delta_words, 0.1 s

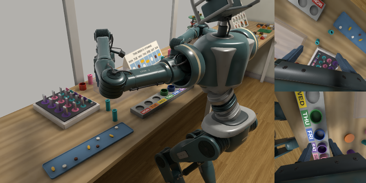R 212 592 1179, 0 100 1, -76 -1 65, 54. L -147 489 974, 1 100 2, -41 2 -91, 110. Base. Camera 685, 0 50 87, 100 0 0

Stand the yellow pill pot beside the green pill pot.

R right 39 up 1 away 40 ccw 1 tipright 1 L left 31 down 4 near 36 tipnear 1 ccw 9 B500500500
